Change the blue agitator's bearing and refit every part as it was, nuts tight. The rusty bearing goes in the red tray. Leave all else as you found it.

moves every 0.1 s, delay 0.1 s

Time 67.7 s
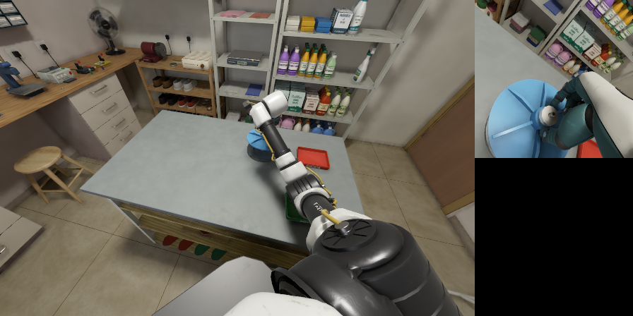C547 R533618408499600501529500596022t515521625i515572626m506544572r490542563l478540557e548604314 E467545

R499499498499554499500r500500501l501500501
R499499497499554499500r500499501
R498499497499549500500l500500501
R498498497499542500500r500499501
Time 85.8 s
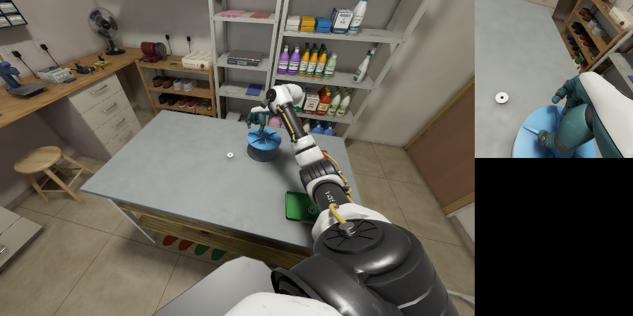C547 R521613406483598486438500579031t515515624i515579625m506543574r490540566l479539559e559593320 E467545

R538496510497500505500
R527497506498500503500
R512498502
R504498499
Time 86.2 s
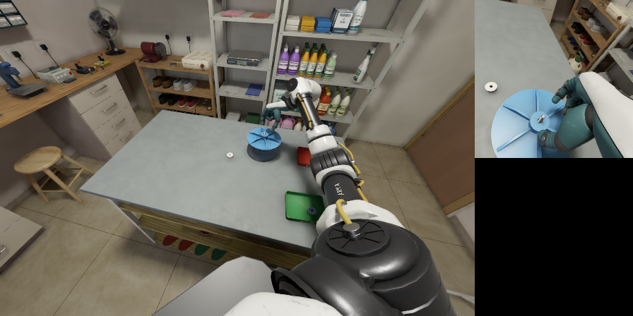C547 R535612410477596482438500579031t515515624i515579625m506543574r490540566l479539559e564585322 E467545

R500498498500500500500
hold
hold
R497505497500502500500t500503500i500497500
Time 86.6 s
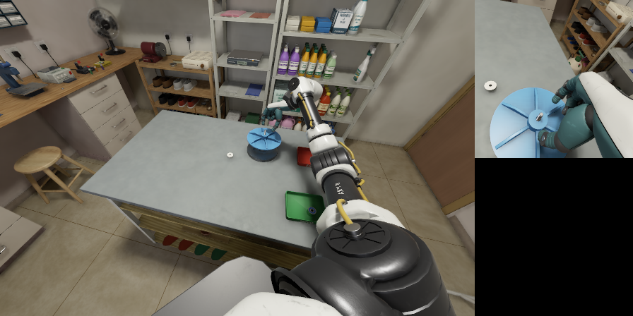C547 R536611410477596482438500579031t515515624i515579625m506543574r490540566l479539559e564584323 E467545

R495513495500504500500t500509499i500492499m500500498r500500498l500500499
R493520493500506500500t500504500i500496500m500501500r500499500l500500501
R494522493501506500500t500499500i500501500l500500501
R495519495501505500500m500500501r500500501l500500501
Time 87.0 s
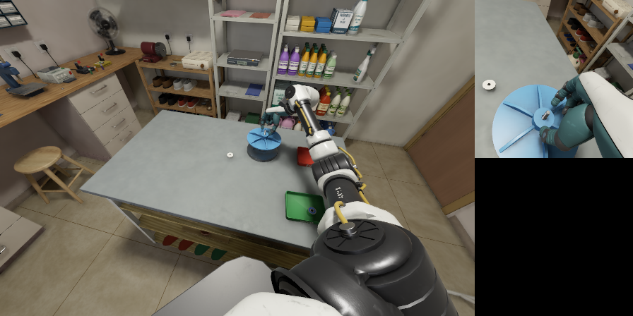C547 R534618409476596483443500582023t515521624i515573625m506544573r490540565l479539559e566587320 E467545

R497514496
R498506498
hold
hold
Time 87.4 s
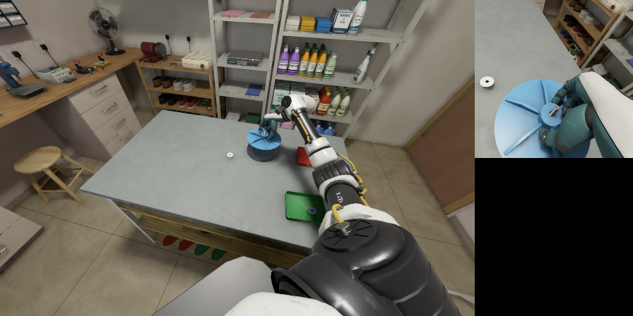C547 R533623408475596484446500584027t515517624i515576625m507543574r490540566l479539560e567591317 E467545

R500498498
hold
hold
hold
R500497498
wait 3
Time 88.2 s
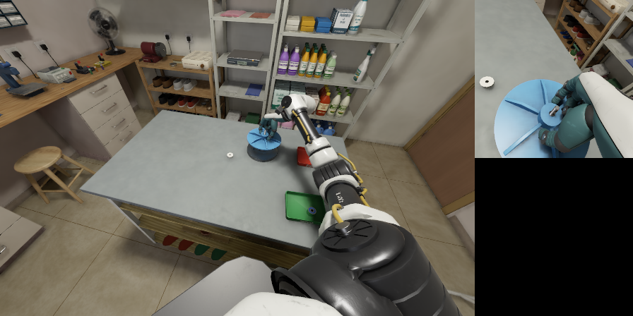C547 R533623408475596484446500584028t515517624i515576625m507543574r490540566l479539560e568591317 E467545

Rt500513500i500489500
hold
Rt500512500i500489500
Rt500503499i500497499
Rt501510497i502489497m500500498r500500498l500500498
Rt502519494i503481494m500500497r500500497l501500497
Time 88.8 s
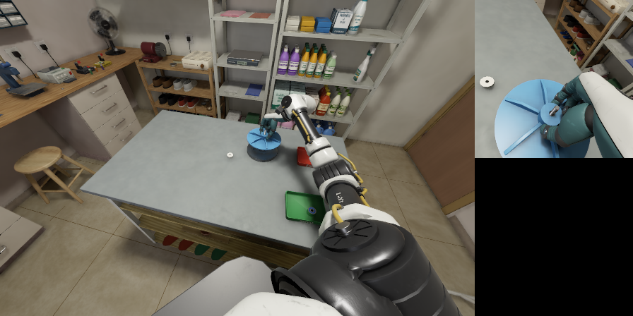C547 R533623408475596484446500584017t515524625i515570626m507543574r490540566l479539560e568591317 E467545

Rt502520494i503480494m500500497
Rt502522494i503479494m500500497r500500497l501501497
R500492498m500500497r500500497
R500482498m500500497r500500497l500500498
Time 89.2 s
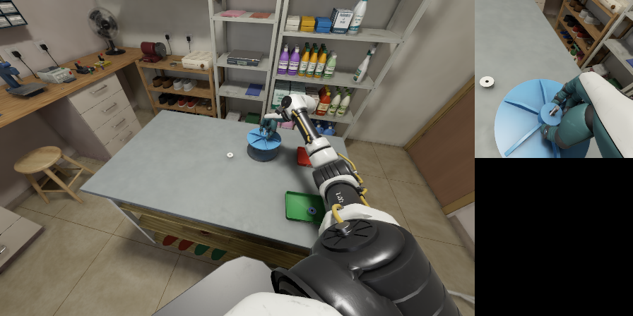C547 R533623408475596484446500584016t515525624i516569625m507543571r490540563l479539557e568591317 E467545

R499467499500500500500m500500497r500500497l500500498
R498453498
R487453493m500500497r500501497l500501498
R470468485
